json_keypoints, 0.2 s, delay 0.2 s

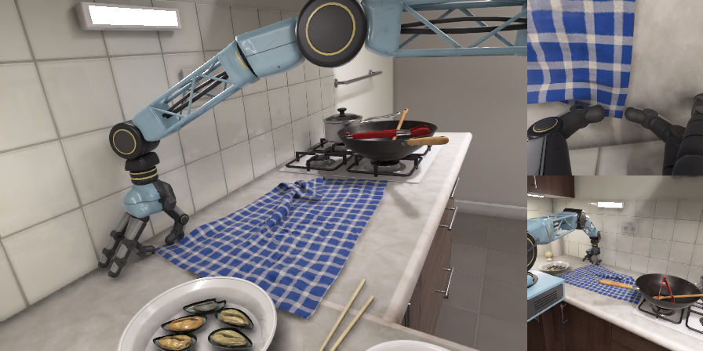R 949 292 -1, 1 2 -100, 22 97 2, 29, tips 0 -27 158, 30 125 157, 0 25 160, -30 124 157. Camera 310 746 390, 53 -79 -31, -84 -52 -12
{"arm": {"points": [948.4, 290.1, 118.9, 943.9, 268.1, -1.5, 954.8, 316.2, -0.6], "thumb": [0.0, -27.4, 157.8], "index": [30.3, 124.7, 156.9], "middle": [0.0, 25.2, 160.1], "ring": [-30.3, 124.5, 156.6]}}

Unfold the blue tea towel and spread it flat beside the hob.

{"arm": {"points": [948.5, 290.1, 117.9, 945.3, 274.2, -2.5, 953.6, 310.7, -1.7], "thumb": [0.0, -22.9, 157.6], "index": [30.3, 124.9, 157.3], "middle": [0.0, 17.2, 160.0], "ring": [-30.3, 123.8, 157.3]}}
